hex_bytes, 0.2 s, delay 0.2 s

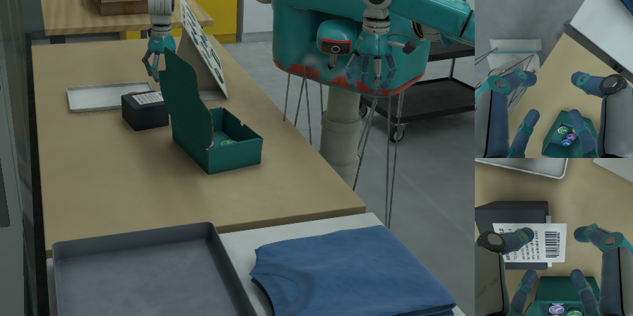R -212 691 1928, 0 100 -2, 95 0 -30, 63, tips 0 -38 123, 38 0 123, 0 39 123, -39 0 123. L 320 538 1467, 0 100 -1, 9 -1 -100, 56, tips 0 35 123, 35 0 123, 0 -35 123, -35 0 123. Base. Camera 1629, 1 45 89, 100 -2 0

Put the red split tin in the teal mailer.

9045F488B8008008007E18008008008008008008008008008008008008008008008008008008F0800800800800800800800800800800800800800800800
